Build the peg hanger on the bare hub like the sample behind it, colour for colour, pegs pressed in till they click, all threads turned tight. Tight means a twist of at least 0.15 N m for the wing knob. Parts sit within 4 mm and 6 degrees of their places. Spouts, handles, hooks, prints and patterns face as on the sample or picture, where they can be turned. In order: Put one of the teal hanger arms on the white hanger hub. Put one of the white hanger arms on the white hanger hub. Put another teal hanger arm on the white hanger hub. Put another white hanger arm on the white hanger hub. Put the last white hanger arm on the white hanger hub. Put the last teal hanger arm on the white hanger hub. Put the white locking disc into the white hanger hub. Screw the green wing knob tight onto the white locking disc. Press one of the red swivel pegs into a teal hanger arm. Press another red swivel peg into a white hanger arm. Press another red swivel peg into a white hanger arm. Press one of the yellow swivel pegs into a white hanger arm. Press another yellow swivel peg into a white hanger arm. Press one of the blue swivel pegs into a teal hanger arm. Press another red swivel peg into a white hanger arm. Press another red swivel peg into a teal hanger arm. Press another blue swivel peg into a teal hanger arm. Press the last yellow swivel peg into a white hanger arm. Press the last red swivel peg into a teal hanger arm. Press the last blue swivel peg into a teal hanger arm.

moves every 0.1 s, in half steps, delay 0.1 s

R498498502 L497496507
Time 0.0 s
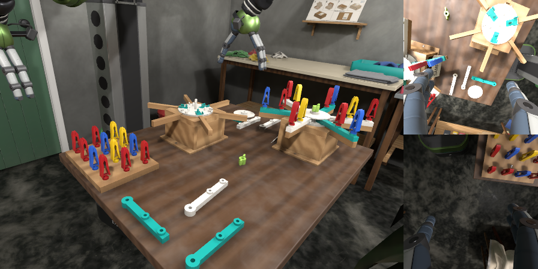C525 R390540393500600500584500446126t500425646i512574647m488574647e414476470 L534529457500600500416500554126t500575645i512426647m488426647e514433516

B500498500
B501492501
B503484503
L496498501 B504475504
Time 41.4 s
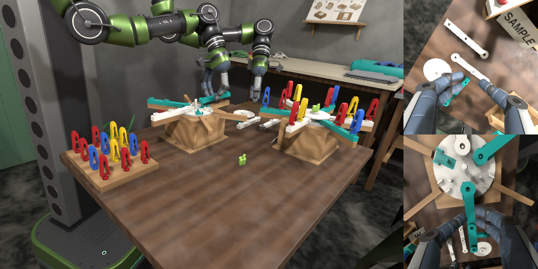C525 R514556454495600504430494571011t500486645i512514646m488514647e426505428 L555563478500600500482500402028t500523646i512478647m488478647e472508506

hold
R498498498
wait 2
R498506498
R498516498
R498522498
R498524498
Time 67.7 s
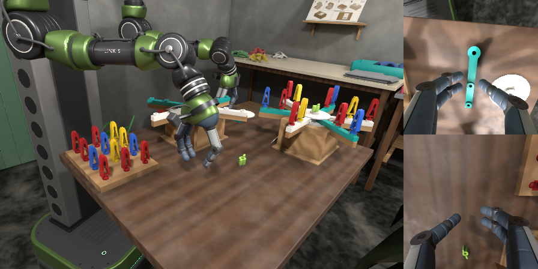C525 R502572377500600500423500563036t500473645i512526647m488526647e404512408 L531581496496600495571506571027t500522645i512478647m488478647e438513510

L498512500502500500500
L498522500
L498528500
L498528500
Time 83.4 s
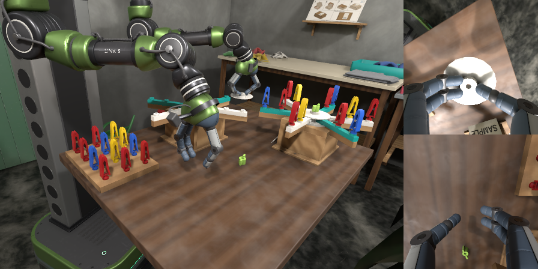C525 R502572377500600500423500563036t500473645i512526647m488526647e404512408 L545566497497600499597503524019t500516628i512480631m488481630e446513509

L416440398500488502500
L413452394500488502500
L410458391500488500500
L410464389498486500500
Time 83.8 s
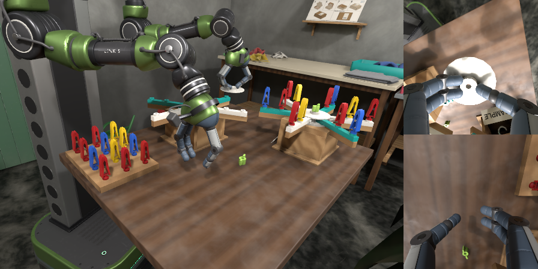C525 R502572377500600500423500563036t500473645i512526647m488526647e404512408 L532557481497600499595503530019t500516628i512480631m488481630e440513510

L408466389498486500500
L408468389498486500500
L408468389500488502500
L410468389500488502500
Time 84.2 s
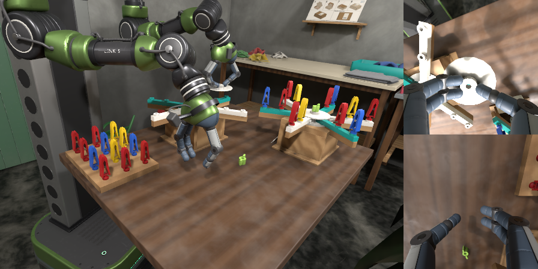C525 R502572377500600500423500563036t500473645i512526647m488526647e404512408 L519551464497600499593503537019t500516628i512480631m488481630e438513511

L410472389498488502500
L413488394498488502500i500503499m500502500
L422508405498490500500
L442526433500492502500
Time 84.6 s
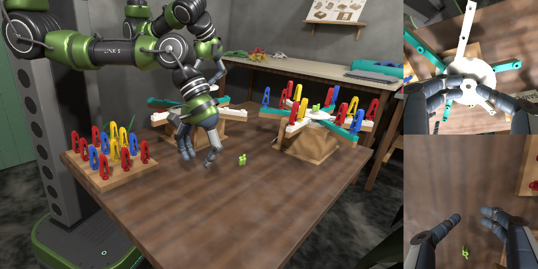C525 R502572377500600500423500563036t500473645i512526647m488526647e404512408 L505548447497600498590503543019t500516628i512480631m488481630e441513509

L464536459
L484530481
hold
L498506498498500500500
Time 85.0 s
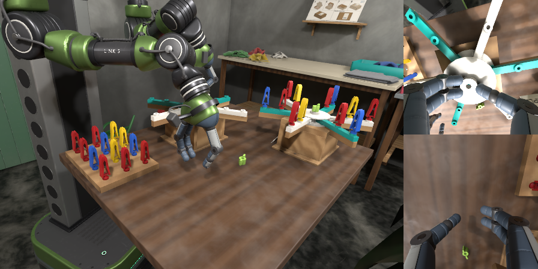C525 R502572377500600500423500563036t500473645i512526647m488526647e404512408 L500553440497600499589503545019t500517628i512480631m488481631e443513506

hold
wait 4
L498500502
hold
hold
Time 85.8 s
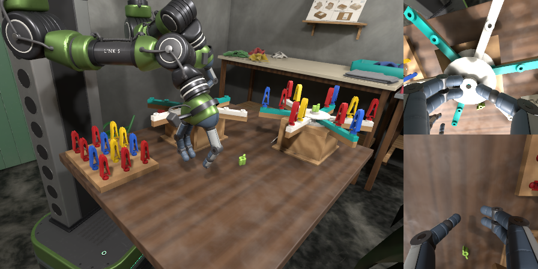C525 R502572377500600500423500563036t500473645i512526647m488526647e404512408 L499553440497600498589504545019t500517628i512480631m488481631e443513506

L501506504498500498500
L505512503
L505518503
L502518502
hold
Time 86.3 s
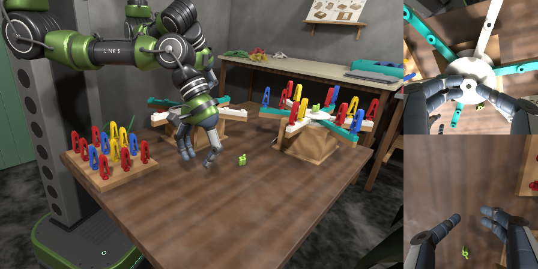C525 R502572377500600500423500563036t500473645i512526647m488526647e404512408 L500555440497600497589504545019t500517628i512480631m488481631e442513507

hold
hold
hold
L498508500
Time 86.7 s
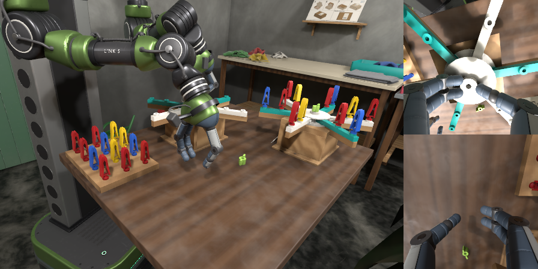C525 R502572377500600500423500563036t500473645i512526647m488526647e404512408 L500556440497600497589504545019t500517628i512480631m488481631e442513507

L498514500
L498522500
L498522500
L498516500
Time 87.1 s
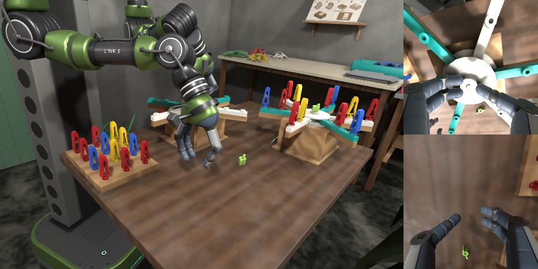C525 R502572377500600500423500563036t500473645i512526647m488526647e404512408 L500559440497600497589504545019t500517628i512480631m488481631e442513507

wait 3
Lt500498499i500502499m500501500
L500498502t500499500i500501500
Lt500501500i500499500m500499500
R500496500 Lt500502500i500498500m500498500
R500478502 Lt500504500i500496500m500496500
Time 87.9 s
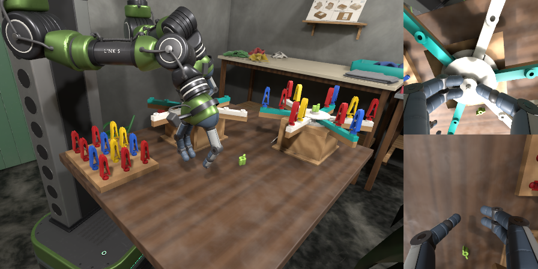C525 R502572377500600500423500563036t500473645i512526647m488526647e404512408 L500560440497600497589504545020t500517629i512479631m488481631e442513507

R506458507500498500500 L498496500t500505500i500495500m500495500
R523434521500494502500 L498480500t500509501i500494500m500493500
R546420539500490502500 L499460504i500497500m500496500
R573426562500486502500 L502442518500494500500
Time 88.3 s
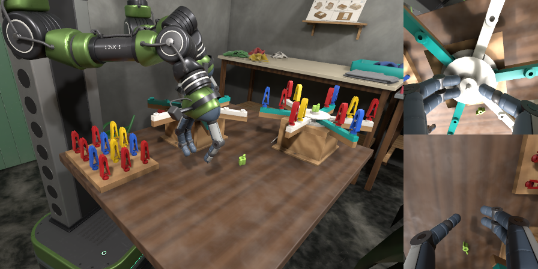C525 R503567377500600500422500562036t500473645i512526647m488526647e405512408 L500560440497600497589504545031t500523629i512474631m488475631e442513507

R593442576502482502500 L505436540500486500500
R603470588503480503500 L511456576500474500500t500501500
R606494591503478503500 L515482605502464498500
R602528590503478503500 L518510627502458498500
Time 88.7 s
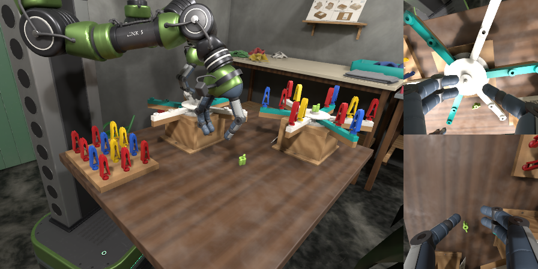C525 R516558387499600501417499556036t500473645i512526647m488526647e416509408 L501551445497600497586504550037t500527630i512473631m488474631e441513508

R592558582502480502500 L520526635502454500500
R571586562500484502500 L520534637502452500500
R550600542 L520536637502452500500
R528594525500494500500 L518538637504452499500
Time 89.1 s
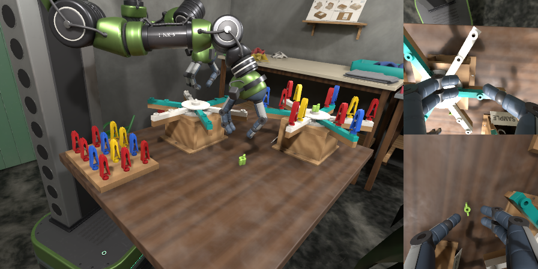C525 R531565400496600501411496546036t500473645i512526647m488526647e431504410 L505554465498600496572504569038t500528630i512473631m488474631e434513516

R513576512 L518538637504452499500
R503546505502498498500 L518536637504452499500
L520536639504452499500
R498508500 L519538639504452499500
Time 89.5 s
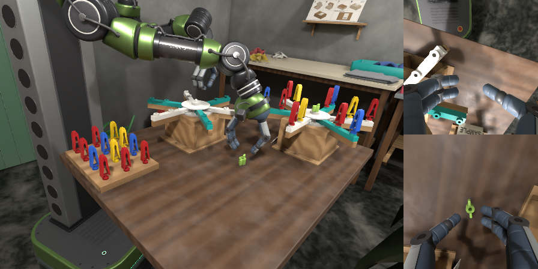C525 R535578403496600501410496544036t500473645i512526647m488526647e437501411 L508560486499600497552503585038t500528630i512473631m488474631e427512518

L520538639504452499500
L520538639504452499500
L522538636504454499500
L521536633504454499500
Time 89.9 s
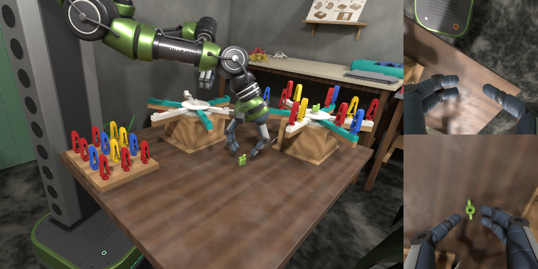C525 R535579404496600501410496544036t500473645i512526647m488526647e437501411 L511566507499600498529502596038t500528630i512473631m488474631e423512514

L519532625504458499500
L515526603504464499500
L511518577504474499500
L506512546
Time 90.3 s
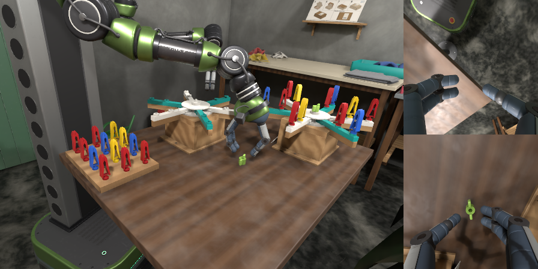C525 R535579404496600501410496544036t500473645i512526647m488526647e437501411 L515571527500600499506501600038t500528630i512473631m488474631e427512509

hold
hold
hold
hold
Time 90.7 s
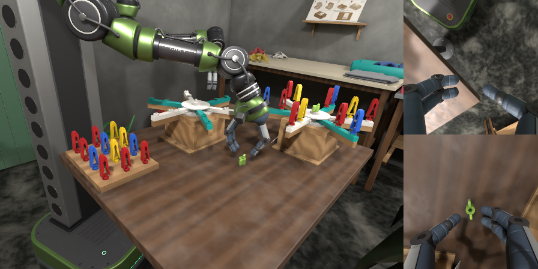C525 R535579404496600501410496544036t500473645i512526647m488526647e437501411 L516573533500600500499500600038t500528630i512473631m488474631e430513509

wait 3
L498498498
hold
hold
R497508497500504500500
R499520494500506500500
R499532494
R497536497
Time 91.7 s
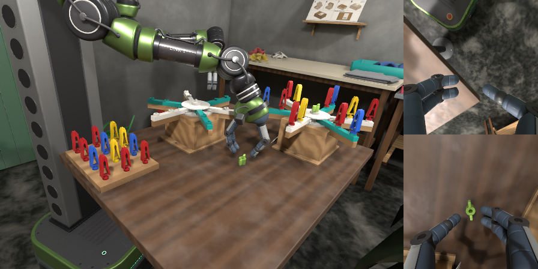C525 R535580403496600501411496545036t500473645i512526647m488526647e438500411 L516573533500600500499500600038t500528630i512473631m488474631e430513509

R498528498
R496516499
hold
hold
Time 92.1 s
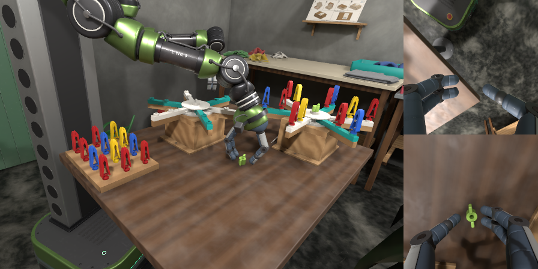C525 R535585403496600501411496546036t500473645i512526647m488526647e440499411 L516573533500600500499500600038t500528630i512473631m488474631e430513509

hold
hold
Rt500505500i500495500m500494500
R500500498
Ri500495500m500494500
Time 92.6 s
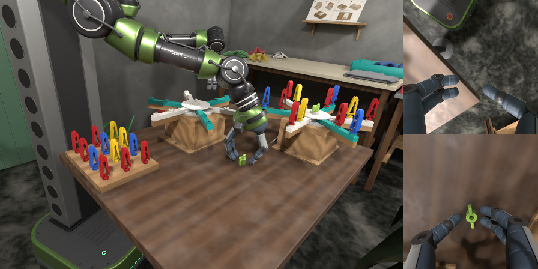C525 R535585403496600502411496546031t500475645i512524647m488523647e440499411 L516573533500600500499500600038t500528630i512473631m488474631e430513509

Rt500505500i500495500m500494500
R498500500i500495500m500494500
Rt500505500i500495500m500494500
Rt500505500i500495500m500494500
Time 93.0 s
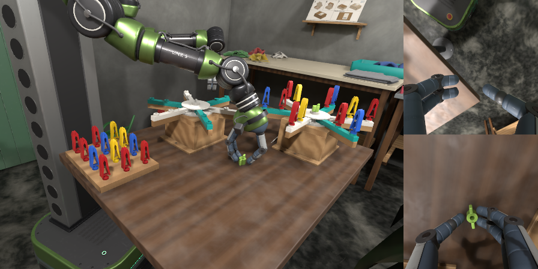C525 R535586403496600502411496546019t500481645i512518647m488516647e440499411 L516573533500600500499500600038t500528630i512473631m488474631e430513509

Rt500505500i500495500m500494500
Rt500499500i500495500m500499499
R498496498t500499500i500495500
R498490498t500504498i500498499m500496498
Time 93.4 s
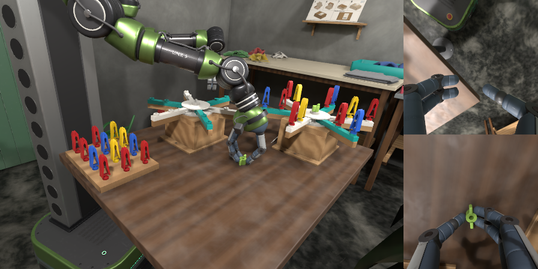C525 R535586403496600502411496546014t500483646i512513647m488513647e440499411 L516573533500600500499500600038t500528630i512473631m488474631e430513509

R498484498t500509497i500498498m500493498
R498484500
Rt500508497i500496498m500493498
Ri500494498m500492497
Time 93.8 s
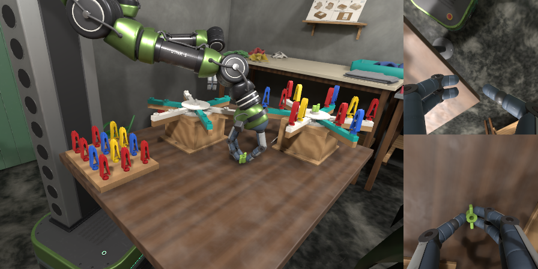C525 R535584403496600502411496546012t500485645i512513646m488513647e439499411 L516573533500600500499500600038t500528630i512473631m488474631e430513509

hold
Rt500507498m500491497
Rt500508498
L498496498
